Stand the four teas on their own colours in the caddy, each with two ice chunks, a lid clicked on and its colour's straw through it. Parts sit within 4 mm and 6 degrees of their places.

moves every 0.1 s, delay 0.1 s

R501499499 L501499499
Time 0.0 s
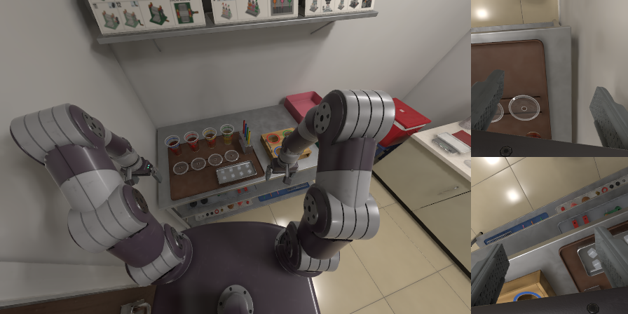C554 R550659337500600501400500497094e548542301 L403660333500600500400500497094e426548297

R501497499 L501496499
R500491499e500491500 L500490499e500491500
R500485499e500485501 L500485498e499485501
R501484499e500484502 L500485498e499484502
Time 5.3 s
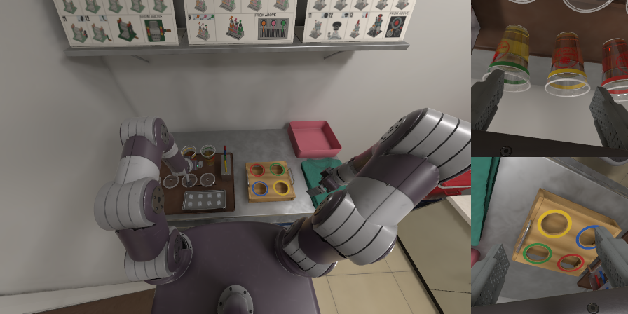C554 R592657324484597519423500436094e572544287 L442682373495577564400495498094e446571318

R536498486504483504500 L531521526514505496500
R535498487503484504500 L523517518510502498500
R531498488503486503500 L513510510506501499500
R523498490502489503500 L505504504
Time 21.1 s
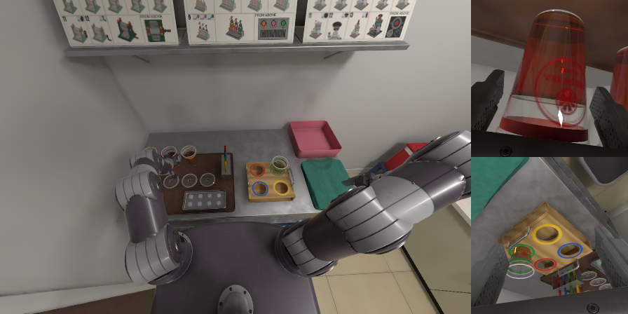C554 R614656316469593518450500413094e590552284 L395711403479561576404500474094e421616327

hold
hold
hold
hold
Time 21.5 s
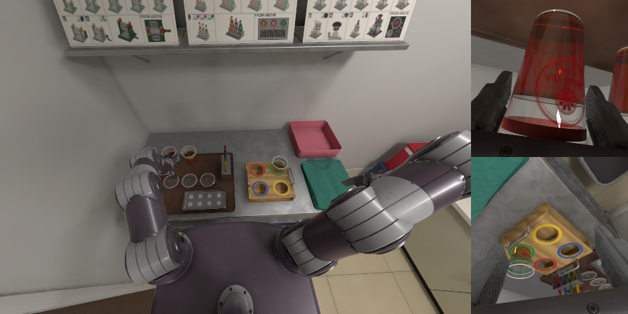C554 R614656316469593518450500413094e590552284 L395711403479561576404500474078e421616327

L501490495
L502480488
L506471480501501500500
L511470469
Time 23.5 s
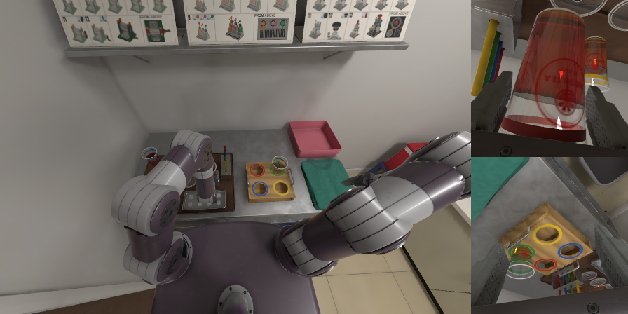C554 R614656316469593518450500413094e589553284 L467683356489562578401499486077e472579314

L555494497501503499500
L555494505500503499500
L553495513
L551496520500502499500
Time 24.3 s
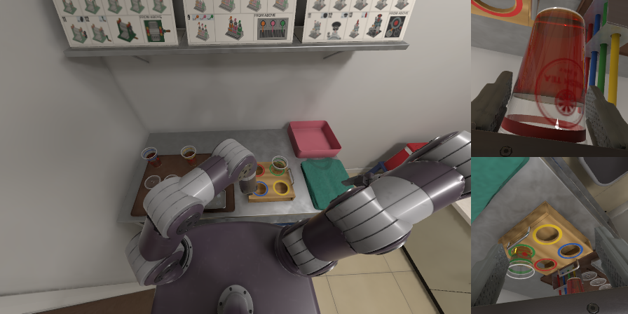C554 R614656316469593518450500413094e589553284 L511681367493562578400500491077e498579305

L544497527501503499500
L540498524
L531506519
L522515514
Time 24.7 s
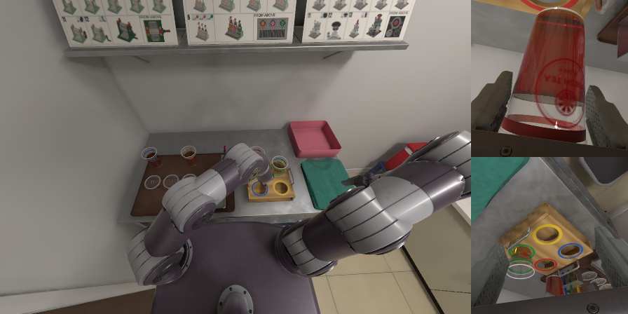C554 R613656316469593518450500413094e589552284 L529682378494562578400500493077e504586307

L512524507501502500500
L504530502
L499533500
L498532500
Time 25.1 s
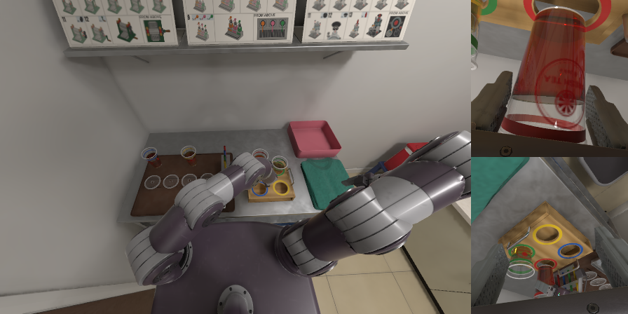C554 R613656316469593518450500413094e589552284 L535694381495561579400500494077e508599309

L497527499
L497521499
L497511499
hold
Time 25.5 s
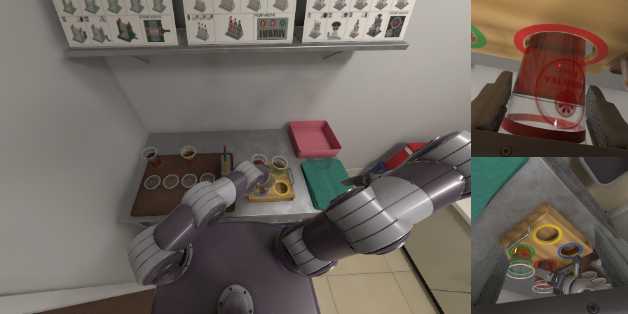C554 R613656316469593518450500413094e589552284 L534705381495561579400500494077e508611310

hold
hold
hold
hold
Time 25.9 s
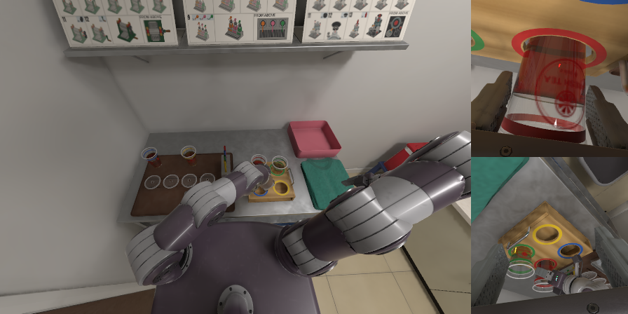C554 R613656316469593518450500413094e589552284 L534705381496561579400500495077e508612310

hold
hold
L498498498
hold
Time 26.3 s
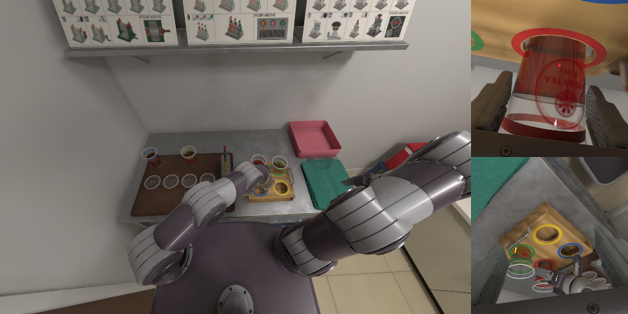C554 R613656316469593518450500413094e589552284 L534705381496561579400500495077e508612310

hold
hold
L499502499502500499500
L499505498503500499500
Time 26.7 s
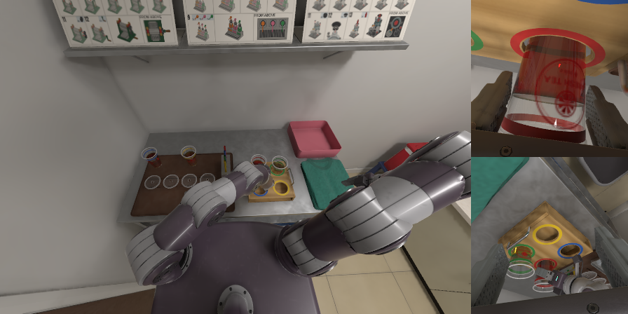C554 R613656316469593518450500413094e589552284 L534705381496561579400500494077e508612310

L499507497504500500500
L499506498504500500500
L498504498
L498501499501500499510
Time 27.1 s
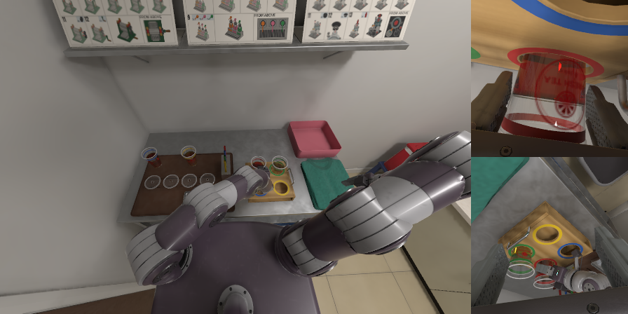C554 R613656316469593518450500413094e589552284 L534709381496557582400501494077e508617309

L498501499
hold
L499500499
hold
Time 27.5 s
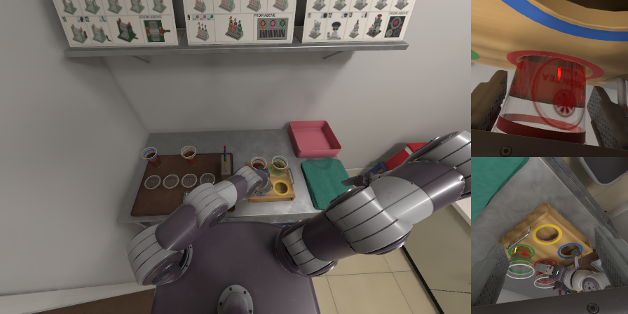C554 R613656316469593518450500413094e589553284 L534709381496557582400501494087e508618309

hold
hold
L499490488500500500506
L499481477
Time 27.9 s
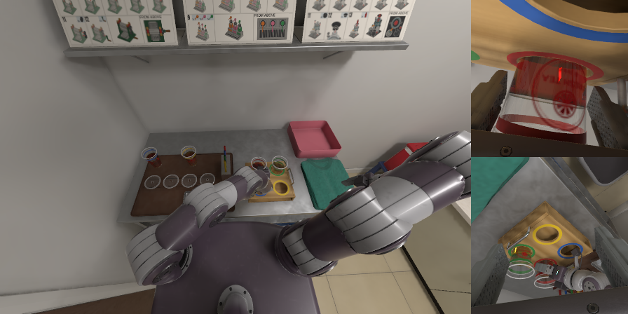C554 R613656316469593518450500413094e589552284 L534709381496557582400501494087e508618309

L498473470
L493472466500499500500
L479475466
L463481470499498501500
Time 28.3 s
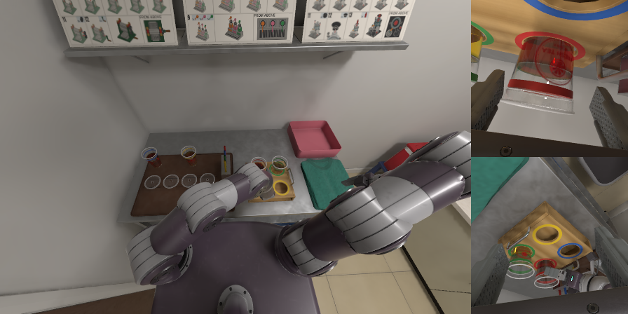C554 R613656316468593518450500413094e589553284 L532698368496557582400502495093e511604304

L453485473499497501500
L449486475499497500500
L446488479499497500500
L444490485
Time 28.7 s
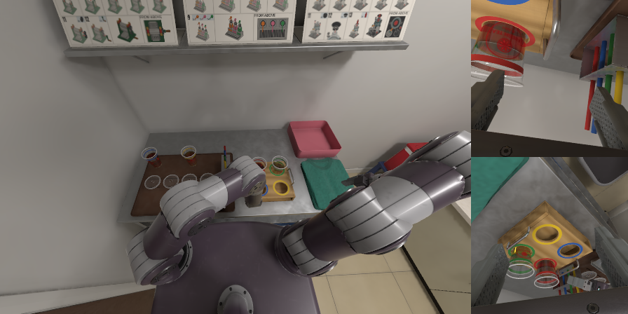C554 R613656316468593518450500413094e589553284 L512692357495558581400502492093e506592301

L442493494500498501500
L441496502500497501500
L442500511499497501500
L443502518499497501500
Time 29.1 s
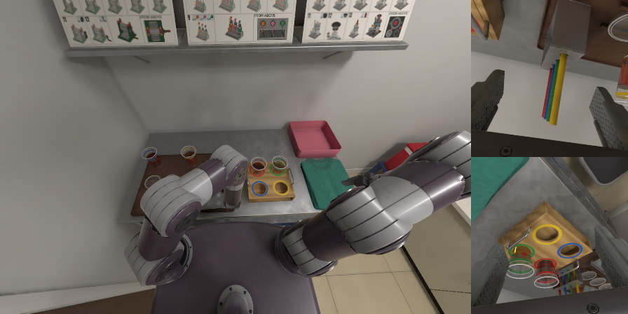C554 R614656316468593518450500413094e589553285 L489690356492559580401501489093e494587307

L445503521
L447503524500498500500
L447504524500498500500
L446504524500497501500
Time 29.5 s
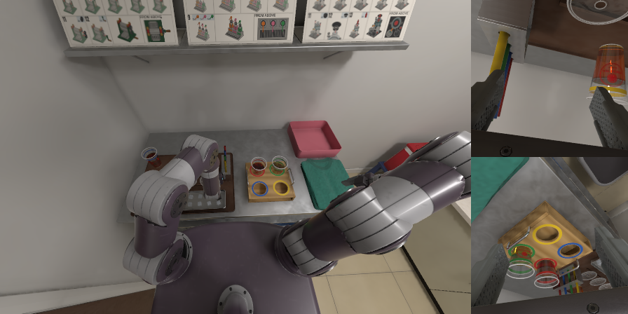C554 R614656316469593518450500413094e589553284 L466691365490560579401501487093e475587318

L446504524
L448503524499498500500
L449504524499498500500
L450504523
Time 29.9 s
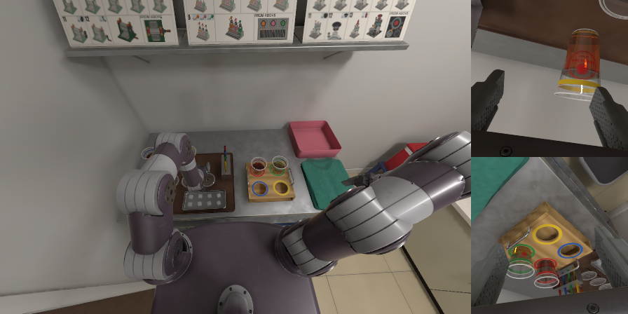C554 R614656316469593518450500413094e590553284 L445694376488561578401501484093e454590324

L459503518500498500500
L470501512
L485500505499499501500
L495499501
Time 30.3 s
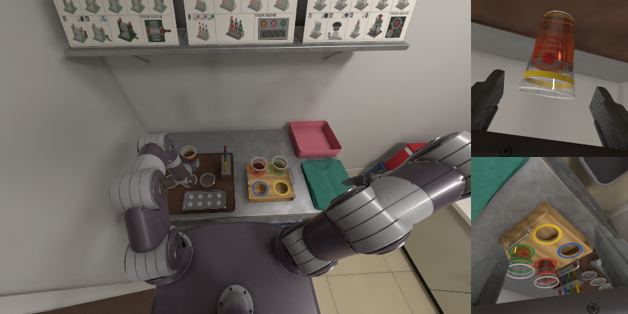C554 R614656316469593518450500413094e590553284 L430695384486561578402501482093e440592325

hold
hold
hold
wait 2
L500500499
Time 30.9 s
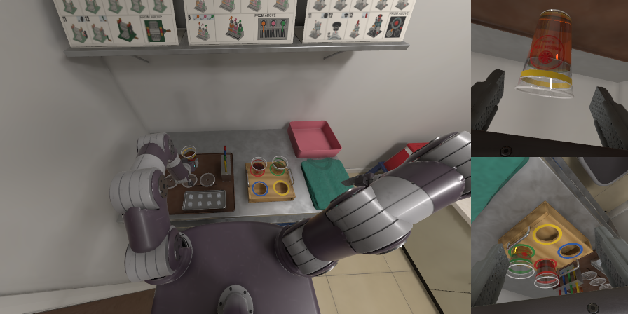C554 R614656316469593518450500413094e590553284 L429695384486562577402500482093e440592325

hold
hold
hold
L498505508
L496512517
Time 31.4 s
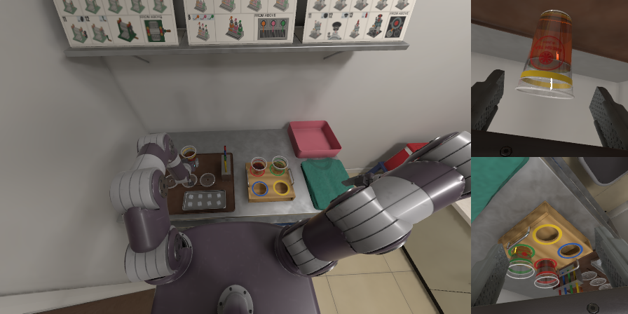C554 R614656316469593518450500413094e590553284 L430696384485562577402500482093e440592325

L494518523
L493521527
L493522527
L494520525
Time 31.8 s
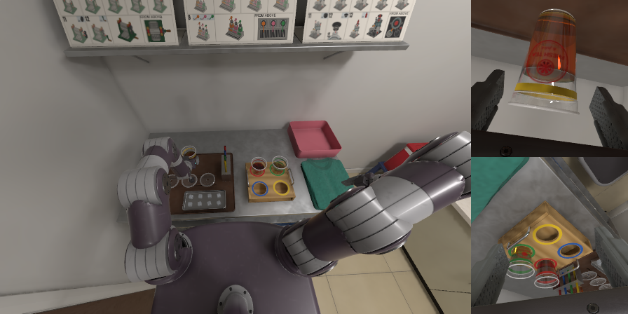C554 R614656316469593518450500413094e590553284 L428703394486562577402500482093e439601329

L495516521
L496512515
L498506508
L499502502
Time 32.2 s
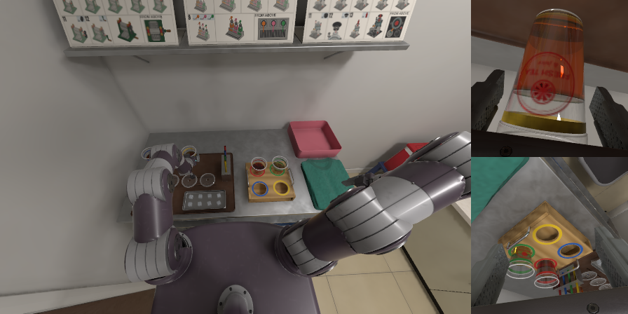C554 R614656316469593518450500413094e590553284 L426711403486562577402500482093e439612331

hold
L499499499501500499480
hold
L499499499500500500500
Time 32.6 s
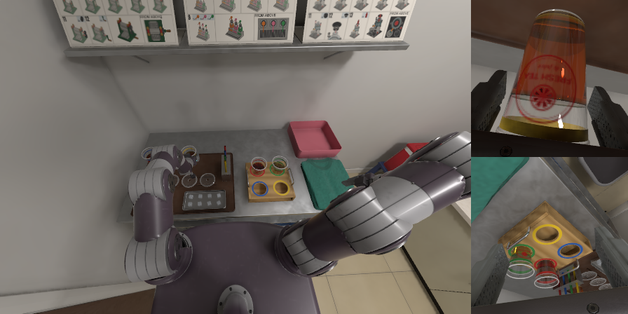C554 R614656316469593518450500413094e590553284 L426711404486561578402500482080e438613331

hold
hold
hold
L499490494
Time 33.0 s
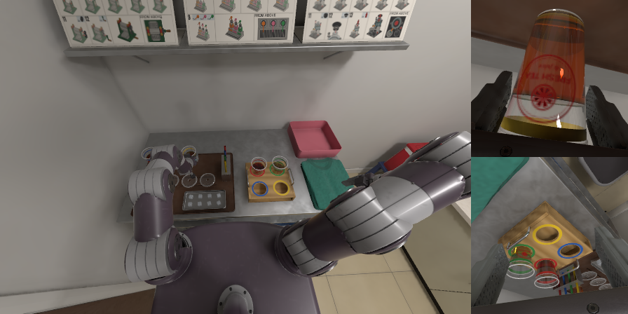C554 R614656316469593518450500413094e590553284 L426711404486561578402500482078e438613331

L501480488
L505472480500502500500
L511470470501505500500
L516472462501507500500
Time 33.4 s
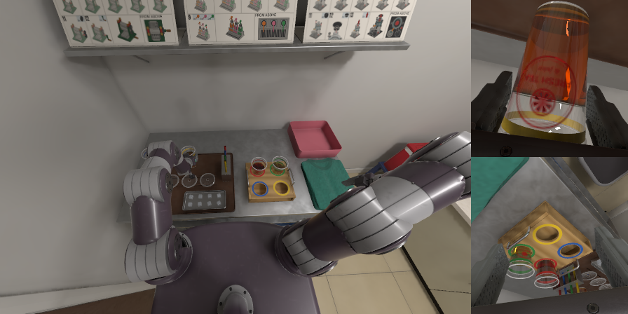C554 R614656316469593518450500413094e590553283 L427705399487562578401500483077e439604329

L521475458500508500500
L526478458500509500500
L530480460501510500500
L536481462501511500500
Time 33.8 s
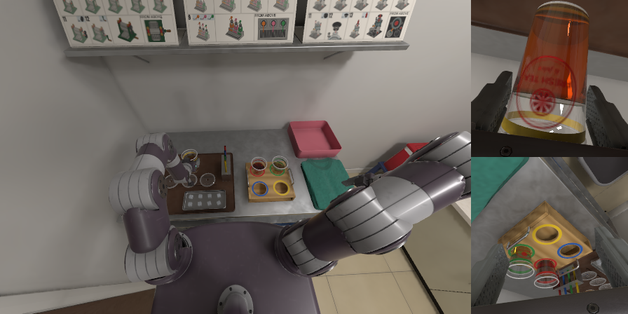C554 R614656316469593518450500413094e590553284 L436694382495562579400500494077e440590324

L542483465500513500500
L546486468500513499500
L549487470501514499500
L550488472501514500500
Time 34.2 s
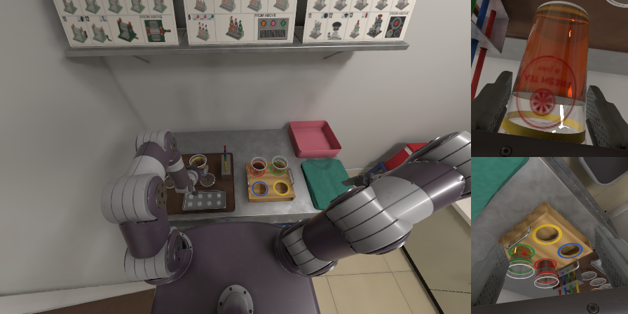C554 R614656316469593518450500413094e590553284 L452687367508562578401500511077e447582320

L551489473500514500500
L552489474500514499500
L553490476500513499500
L554492481501511499500
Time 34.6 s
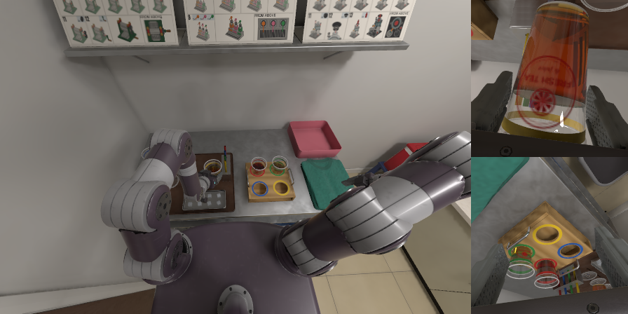C554 R614656316469593518450500413094e590553284 L473683356523562575404500530077e460578316

L556493485501510499500
L556494491500508499500
L556496495500506500500
L556497497500505500500
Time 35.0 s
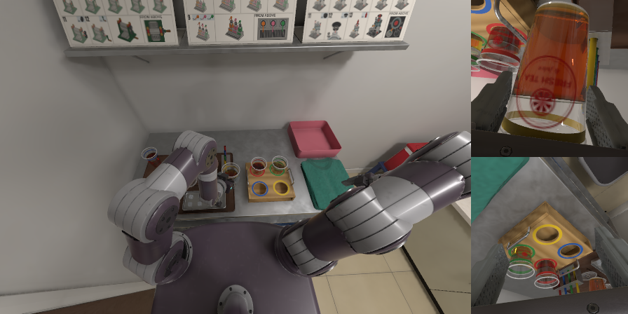C554 R614656316469593518450500413094e589553284 L496680350533561571409500542077e477576309

L555497498500505499500
L556497499500505499500
L555498498500505499500
L555497498500505499500
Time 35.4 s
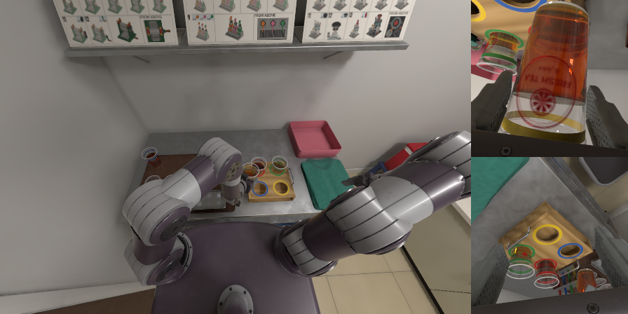C554 R614656316469593518450500413094e589553284 L520680350538562569412500548077e491576303

L554497499500504500500
L554497499501504500500
L554497499501504499500
L551497499500504499500
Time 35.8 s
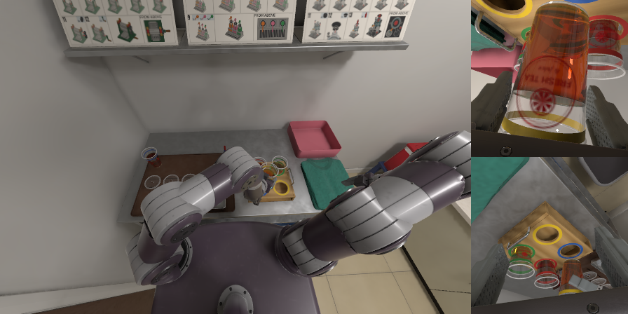C554 R614656316469593518450500413094e589552284 L544680350541561567415500553077e502579298

L545499499500504499500
L535507499500504499500
L525516499
L512524499
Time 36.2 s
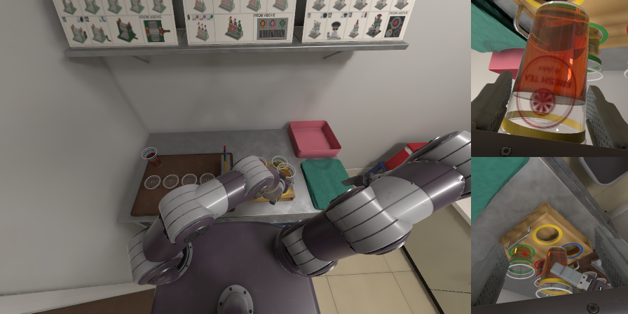C554 R613656316469593518450500413094e589552284 L564682350545561565418501557077e509585296

L504530499501501500500
L499533499
L498532500
L498527500
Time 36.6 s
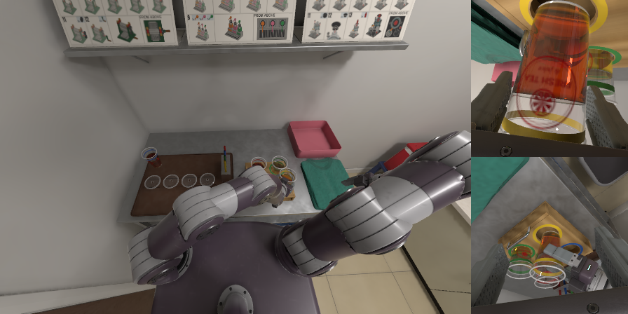C554 R613656316469593518450500413094e589552284 L568695350546561564419500558077e513598296

L497522499
L498511499
hold
hold
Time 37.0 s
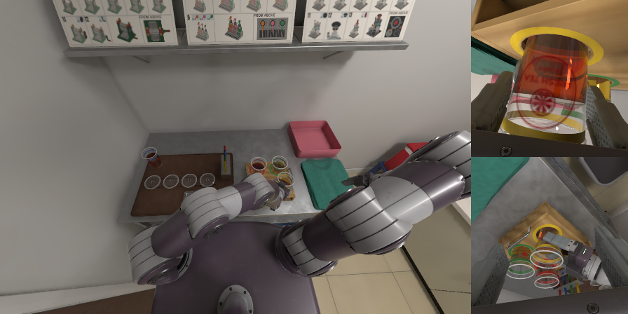C554 R613656316469593518450500413094e589552284 L568705350546561564419500558077e514607297

hold
hold
hold
hold
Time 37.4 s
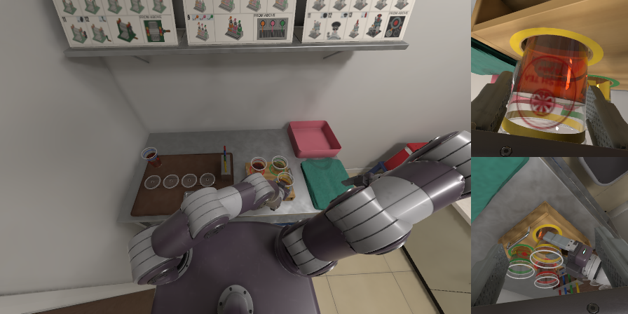C554 R613656316469593518450500413094e589552284 L568705350546561564419500558077e514607297

L498497499
hold
hold
hold
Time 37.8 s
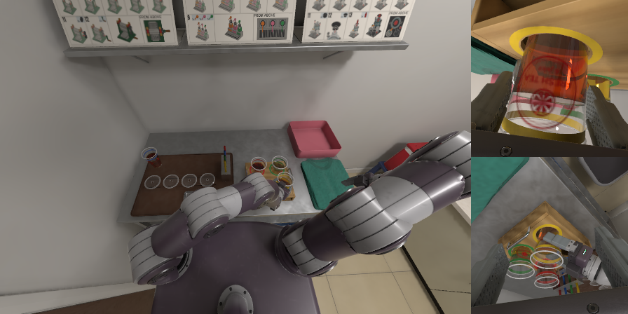C554 R613656316469593518450500413094e589552284 L567704350546561564419500558077e514607297

L501503501501500499500
L502507503503500498500
L502508504503500497500
L502507503502500498500
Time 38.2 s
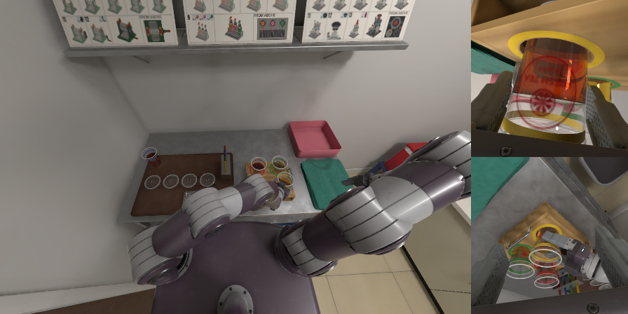C554 R613656316469593518450500413094e589552284 L568706352547559565419500558077e514610297

L501504501502500499500
L499505500501500499511
hold
hold
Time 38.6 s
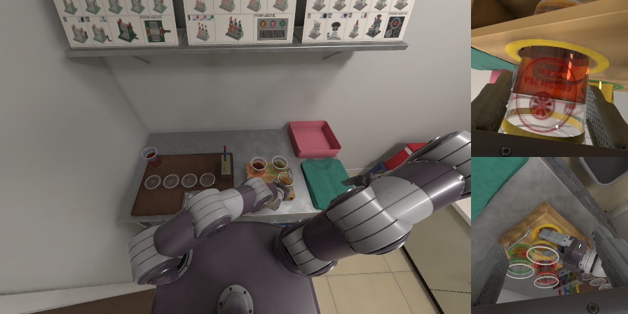C554 R614656316469593518450500413094e589553285 L570708353548556567418501558085e515614298

hold
hold
hold
L493491491500500500506
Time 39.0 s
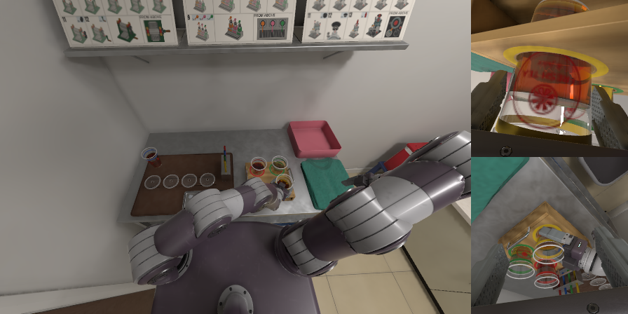C554 R613656316469593518450500413094e589552284 L569709353548557567418501558088e514615297

L487482483
L482475477
L477474474500499500500
L475481478500498500500
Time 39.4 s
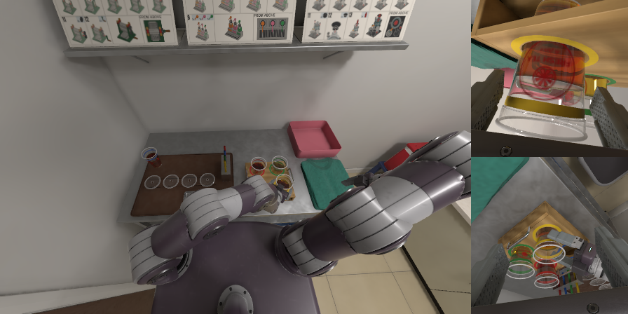C554 R613656316468593518450500413094e589552284 L565703347548557567419501558094e514606295

L474490485500497500500
L473496490500496500500
L470498492500496501500
L460499493500495501500
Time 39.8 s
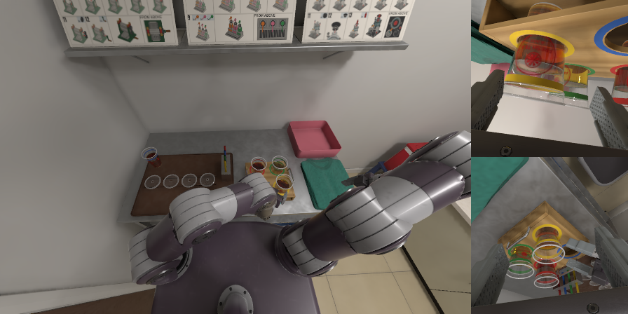C554 R613656316468593518450500413094e589553285 L554698340546557568417501555094e512598292

L450499494500493500500
L443500497500492500500
Re501502500 L442499501500492500500e487498514
L442499506500492500500
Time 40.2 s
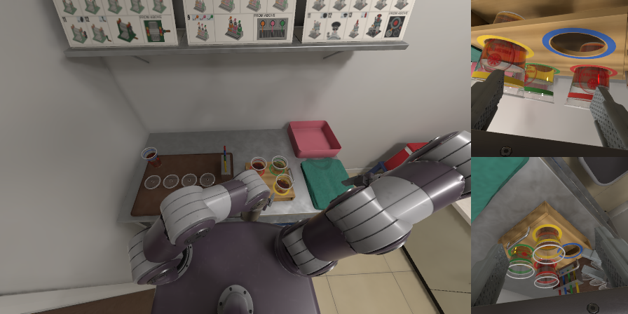C554 R613656316468593518450500413094e589553284 L535697337539558572412501548094e507595293

L442500510500492500500
L442500512500492500500
L442499512500491500500
L442499511500492501500
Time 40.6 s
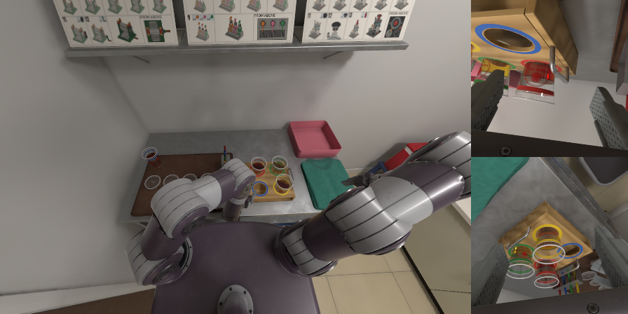C554 R614656316468593518450500413094e589553284 L511697341532558575407501538094e498595303

L443499511500492501500
L442499511500492500500
L443499512500492500500
L443499511500492501500
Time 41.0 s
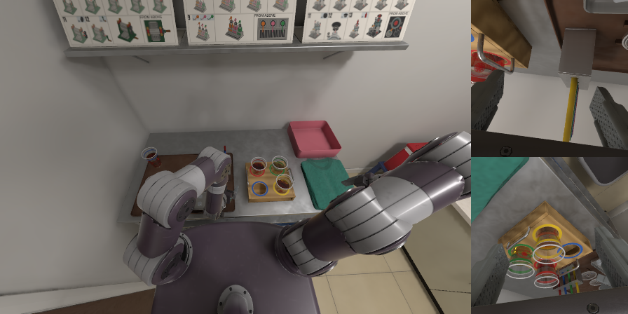C554 R614656316468593518450500413094e589553284 L487697346523559577404501527094e480596314

L443498511501492501500
L442498512500492500500
L442498512500492500500
L443498513500492501500
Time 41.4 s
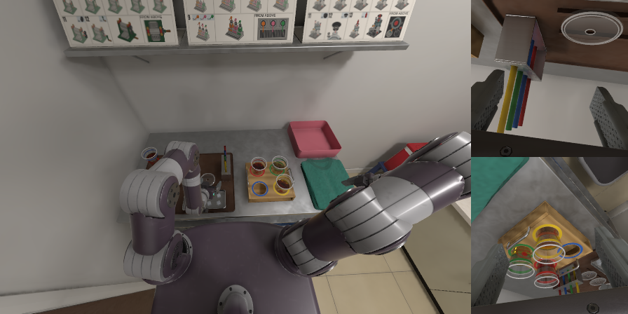C554 R614656316468593518450500413094e589553284 L463697351514560579401501516094e456596321

L443499513500492501500
L444499514499493500500
L444498516499493500500
L444498517499492501500
